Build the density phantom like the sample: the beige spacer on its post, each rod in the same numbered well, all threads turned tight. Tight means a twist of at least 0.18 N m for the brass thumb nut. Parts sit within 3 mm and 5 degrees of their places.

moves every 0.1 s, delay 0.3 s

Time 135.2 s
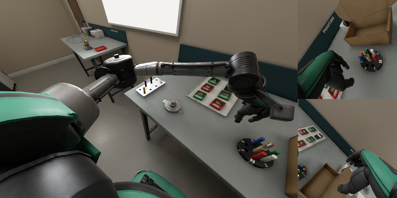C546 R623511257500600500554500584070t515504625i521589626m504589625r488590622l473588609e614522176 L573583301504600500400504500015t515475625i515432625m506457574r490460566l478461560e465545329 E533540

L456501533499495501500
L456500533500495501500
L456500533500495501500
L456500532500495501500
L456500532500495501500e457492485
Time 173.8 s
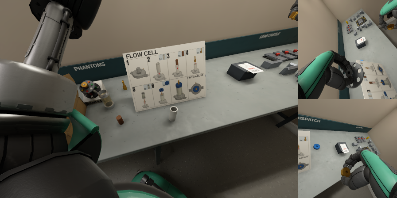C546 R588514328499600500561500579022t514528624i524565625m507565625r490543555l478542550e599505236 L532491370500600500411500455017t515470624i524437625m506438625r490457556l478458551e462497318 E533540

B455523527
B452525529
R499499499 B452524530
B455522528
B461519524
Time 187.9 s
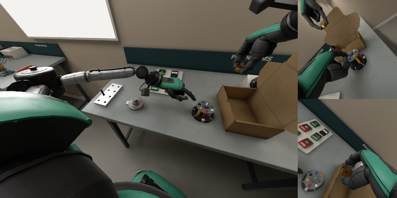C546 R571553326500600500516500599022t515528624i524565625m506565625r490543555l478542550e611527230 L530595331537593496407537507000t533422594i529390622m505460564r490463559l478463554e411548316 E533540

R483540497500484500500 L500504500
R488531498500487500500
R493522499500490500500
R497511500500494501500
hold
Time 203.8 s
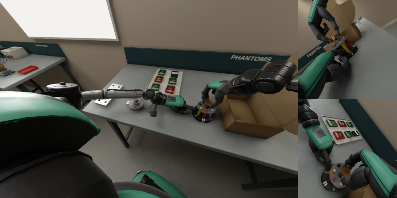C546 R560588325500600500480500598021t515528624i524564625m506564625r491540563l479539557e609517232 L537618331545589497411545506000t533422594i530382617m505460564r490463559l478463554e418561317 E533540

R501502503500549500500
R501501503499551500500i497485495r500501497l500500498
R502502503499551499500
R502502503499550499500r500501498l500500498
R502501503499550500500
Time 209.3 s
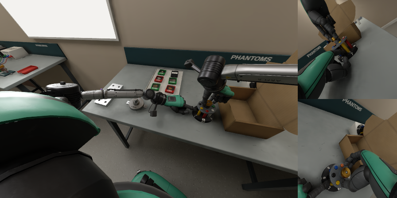C546 R560588325500600499581500559038t515520624i524573625m506574625r490540562l479539557e597517247 L537618331545589497411545506000t533422594i530382617m505460564r490463559l478463554e418561317 E533540

R503501502500452501500t500505500i500496500m500495500
R502501503500456502500e513505480
R503501504501465502500t500504500i500496500m500495500
R503501504501482501500t500504500i500496500m500495500
R502502503500495501500t500504500i500496500m500495500
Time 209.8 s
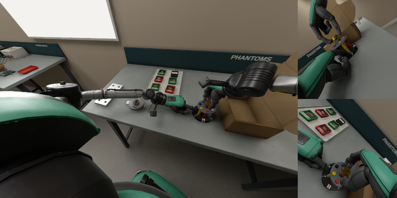C546 R560588325501600499492501600030t515524624i524569625m506569625r490540566l479539560e609519232 L537618331545589497411545506000t533422594i530382617m505460564r490463559l478463554e418561317 E533540

Rt500499500i500496500m501500500
Ri500495500m500501500
R502502502499503500500t500504499i499499500m500498499
R502502502499508500500t502517496i498495498m499492497r500500498l500500498
R502502501499517500500t502522494i498492497m499490496r500500497
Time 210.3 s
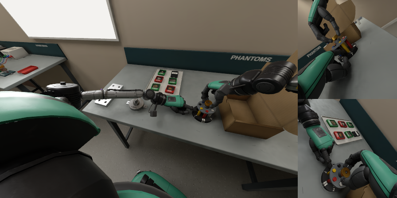C546 R561588325500600500476500597025t515525625i524565625m507566626r490540566l479539560e610521231 L537618331545589497411545506000t533422594i530382617m505460564r490463559l478463554e418561317 E533540

R502502502499532500500t502521494i499491497m500490497l501500497e495502510
R502502502499543500500t502521493i499489496m500489496r500500497 Li497540509
R502502503500548500500t503523492i498488496m500488495r499500497l501501498
R502501503500550500500t503526491i497487496m499486495l500500498
R502501503500551500500t504529489i497486496m499485494r500500497l500500498
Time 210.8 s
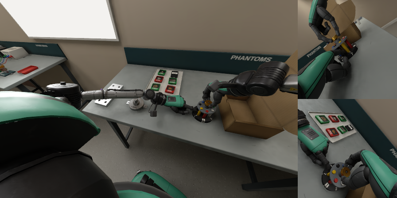C546 R561588325500600499520501598021t515528624i524564625m506565625r491540563l479539557e608520235 L537618331545589497411545506000t533422594i530382617m505460564r490463559l478463554e418561317 E533540

R502502503499551500500t504530488i498486495l500500498e467498536
R502502502499551500500r500501497l500501498 Li496540509
R502501502499550500500l500501498e466503530
R503501502499550500500
R503502502499551500500t502520493i498491497m500491496
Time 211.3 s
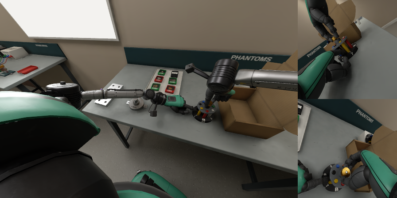C546 R561588325499600500587501549021t515528624i524563625m506564625r490540559l479540554e593520252 L537618331545589497411545506000t533422594i530382617m505460564r490463559l478463554e418561317 E533540

R502501502499551500500t500505499i500498499m500498499l500500501e468512521
R502501502499543500500t500499500i500501500m500501500r500500501e475517516 Li495540509
R502502502499522500500i500502500m500501500
R502502502500498500500t501499500i500502500m500501500
R501501502501473500500t501498500i500502500m500502500e512478490
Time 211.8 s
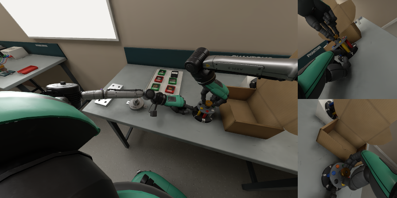C546 R561588325500600500591500459023t514527624i524564625m506565625r490541557l478541553e577526264 L537618331545589497411545506000t533422594i530382617m505460564r490463559l478463554e418561317 E533540

R502501502500455501500t501494500i500506500m500507500r500500502l500500501
R502501501499449501500m500507500r500498503l501499504
R501502501499448501500t500497500m500504500r500498503
R501502502500448500500i499502501r500499503l500500503
R501501502500449500500l500500502
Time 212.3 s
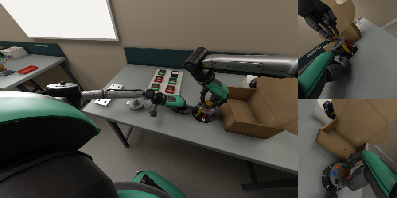C546 R561588325500600500600500493033t515522624i524570625m506571625r490541559l478541554e585519258 L538618331545589497411545506000t533422594i530382617m505460564r490463559l478463554e418561317 E533540

R501501502500449501500m501500500r500500502
R502502502500449501500r500500502
R502502502500449501500l500499501
R502501502500450501500t500504500i500494500m500496500r500501502
R503501502500454502500t500505500i500493500m500495500
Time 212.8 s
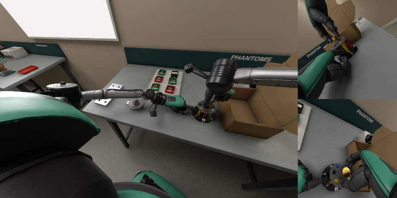C546 R561588325500600499554501584038t515520624i523573626m506573625r490539564l478540558e601515242 L537618331545589497411545506000t533422594i529382617m505460564r490463559l478463554e418561317 E533540

R503501503500459502500t500505500i500493500m500495500e511506484 Li497540509
R503501504501471501500t500504500i500493499m500495500l501500501
R503501504501488501500t500504500i500498499m500499500
Rt500501500i500497500m500499500
Rt501513497i499492498m500494498r500500498l500500498
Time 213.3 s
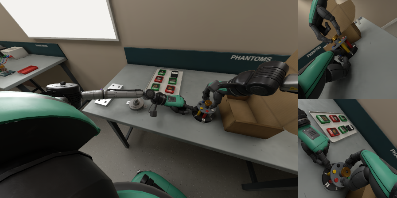C546 R560588325500600500478500598026t515526624i524565626m507567626r490540566l479539559e609519231 L537618331545589497411545506000t533422594i530382617m505460564r490463559l478463554e418561317 E533540

Rt502524492i498486496m499489495r500500497
R502502502500503500500t503530488i497483494m499486494r500500497l501500497
R502501502499509500500r500500497
R502501502499522500500t502526491i498484495m500488496r500500497l501500497e497499505 Li496540509
R502502502499536500500t502520494i498486496m500491497r500500497
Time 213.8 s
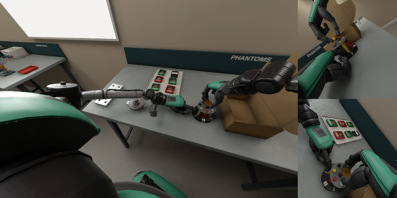C546 R561588325500600500478500598021t516528624i524564626m506565624r490540563l479539557e610519231 L537618331545589497411545506000t533422594i530382617m505460564r490463559l478463554e418561317 E533540

R502502502499545500500r500500497l500500498
R502502502499549500500t503524492i497485495m499489496r500500497l500500498
R502502502500551500500t504527490i497484494m499487495l500501498
R502502502500551500500t504530488i497483493m500486494r499501498l500501498
R502501502499551500500 Li495540509
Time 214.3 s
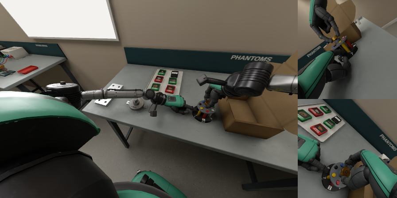C546 R561588325499600499543501590021t514528624i524563626m506565625r491540559l479539554e604517239 L537618331545589497411545506000t533422594i530382617m505460564r490463559l478463554e418561317 E533540

R502501502499550500500t504527491i497485495m500489496l500501499
R502501501499550499500t505529489i497484495m499488495r500501499e466504529
R502501501499550499500t506527490i497485495l500501499
R502501502499550500500t503514496i498492498m500494498
R502501502499550500500t499500500i500500499m501500500r500499501l500499500
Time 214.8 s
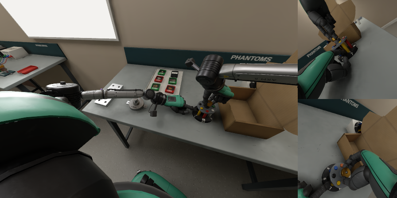C546 R561588325499600500598501517021t513528624i524563626m506564625r490541557l479541552e588518256 L537617331545589497411545506000t533422594i530382617m505460564r490463559l478463554e418561317 E533540

R502502501499538500500t499499500i500501500m501501500l500499501
R502502501500515500500t500499500i500501500m500501500
R502501502500489500500t500498500i500501500m500502500
R502501503500466500500t500498500i500502500m500503500
R502501503500453501500t501494500i499509499m500507500r500500502l501499502
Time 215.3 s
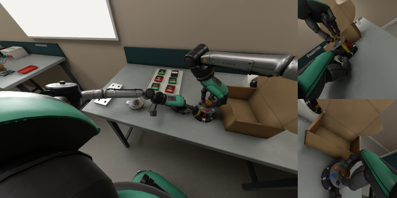C546 R560588324500600499587500451025t513525624i525565626m507566625r490540557l478540552e576525264 L537617331545589497411545506000t533422594i530382617m505460564r490463559l478463554e418561317 E533540

R502501502500449501500t502496500i499507500m500505500r500501505l501499504
R502501501500448501500l500499503
R501502501500448500500r500499503l500500502 Li497541509
R501502502500449500500r500499503l500500502
R501501502500449501500r500500502e531496466
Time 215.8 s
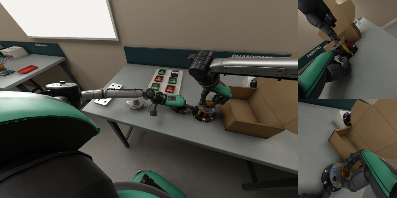C546 R561587325499600499596501528037t514520624i524573626m507573625r490541562l478539555e590517254 L537617331545589497411545506000t533422594i529382617m505460564r490463559l478463554e418561317 E533540

R502501502500449501500r500500502l501500502
R502501501500449501500r500500502
R502502501500451501500t500505500i500493500m499495500l500500502
R503502503500456501500e514503479
R503502504500462501500t500505500i500493499m500495500l500500501 Li495540509
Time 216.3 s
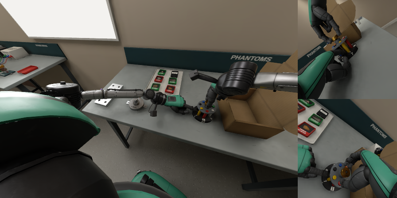C546 R560588325501600499522501598037t515520624i524573626m507573625r490540566l479539558e605517237 L537618331545589497411545506000t533422594i530382617m505460564r490463559l478463554e418561317 E533540

R503501504501476502500t500504500i500493499m500495500e504503494
R503501503t500504500i500494500m500499500
Ri499498499m500498499
R502502502499500500500t501516496i498493498m500493497r500501498l500500498
Rt502526491i498487495m500487495r500500497l501500497
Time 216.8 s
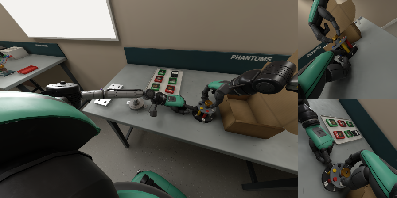C546 R561588325499600500476500597025t515526625i525564626m506567626r490540566l479539559e609518231 L537618331545589497411545506000t533422594i530382617m505460564r490463559l478463554e418561317 E533540

Rt503529488i498485494m499486494r500500497
Rt502530488i497483494m499485494r500500497l501501497
R502501502500505500500r500500497
R502501502500512500500r500500497l500500498
R502502502499526500500t502523492i498486496m500488496r500500497l500500498e497503506
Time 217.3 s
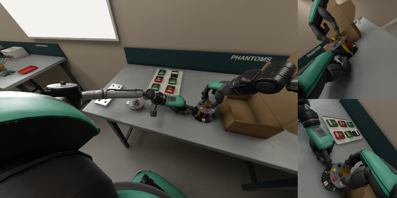C546 R561588325500600500476500597021t516528624i524564625m506565625r490540563l479539556e609518231 L537618331545589497411545506000t533422594i530382617m505460564r490463559l478463554e418561317 E533540

R502502502499540500500t502521493i498488496m500489496l500500498
R502502503499548500500t503522493i498487496r500501497l500501498
R502502503500550500500t503525491i497485495m500487495l500501498
R502502503500550500500t503528489i497484494m499485494
R502501503499550500500t504530488r499501499l500501499 Li497541509
